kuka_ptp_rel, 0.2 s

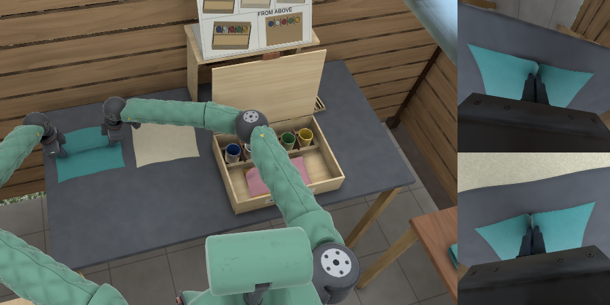R joints 85 4 -98 64 -85 70 -29, 893 215 15, 0 21 -98, -100 3 0, 2. L joints 100 47 -121 78 -65 63 -70, 898 398 15, -1 -21 -98, 100 -3 0, 2. Torso joints 583. Base. Camera -148 207 1450, 50 -24 -83, -34 -94 7

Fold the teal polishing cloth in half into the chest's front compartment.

R: PTP_REL {A1 0.07, A2 0.03, A3 -0.10, A4 0.17, A5 -0.19, A6 -0.11, A7 0.18}
R: GRIP(3.1)
L: PTP_REL {A1 0.01, A2 0.06, A3 0.01, A4 0.07, A5 0.00, A6 -0.02, A7 0.01}
L: GRIP(3.1)
